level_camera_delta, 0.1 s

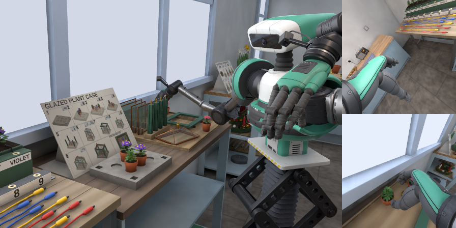R -68 444 1876, -53 83 18, 6 -18 98, 58, tips 15 10 125, 24 84 125, 6 84 125, -10 40 66, -22 39 60. L 239 178 600, 0 100 -1, 81 0 58, 96, tips 15 12 123, 21 -106 124, 4 -106 125, -13 -107 122, -28 -104 102. Base. Camera 550, 1 26 96, 100 -5 0

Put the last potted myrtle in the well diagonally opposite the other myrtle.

R486523502500500500501t500501500i500500500m500500500r500500500l500500500 L500500500 B500500500
